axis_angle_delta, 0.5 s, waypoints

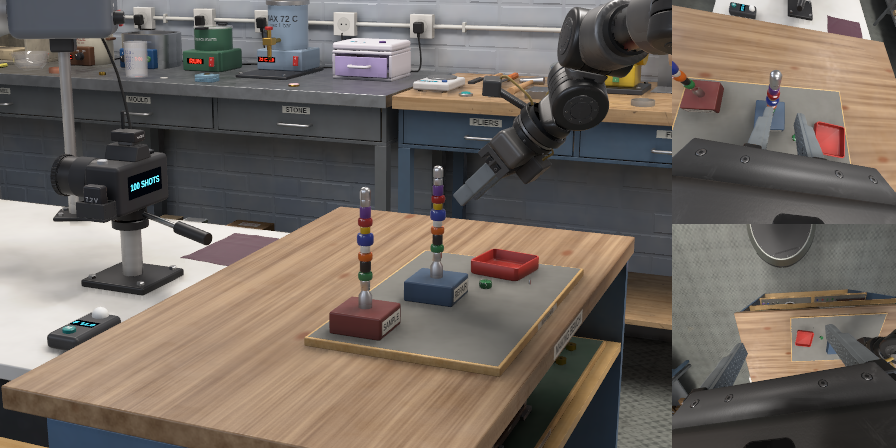R 449 -81 387, 0 0 -100, 0 100 0, 110. L 688 110 165, 67 -23 -71, -32 -95 0, 31. Camera 486 1609 517, 25 -94 -25, -97 -25 -1

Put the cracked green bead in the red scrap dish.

right position: 0.1 -0.1 -0.1; rotation: 0.69 0.72 -0.07 0.1
left position: -1.8 -5.2 -11.6; rotation: 0.75 0.57 0.35 0.1
